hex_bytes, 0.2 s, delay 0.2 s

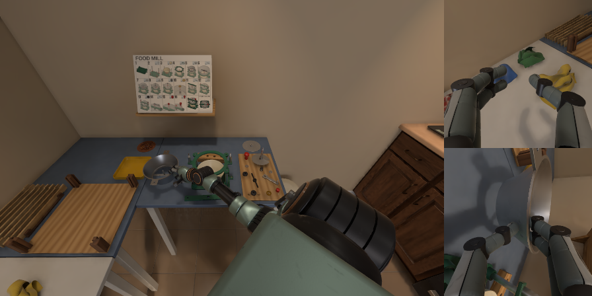R -246 660 576, -72 50 48, -42 -86 28, 0, tips 0 -7 143, 12 9 146, -12 10 147. L -584 531 -58, -91 34 23, 36 39 85, 32, tips 0 25 145, 12 -24 147, -12 -24 147. Base. Head -48 40. Camera 776, 0 64 76, 100 0 0

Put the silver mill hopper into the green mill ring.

7C199D70C8086CB8AFFFF800800800800800800800800800800800800800800800BD7800800800800800800800800800800800800800800
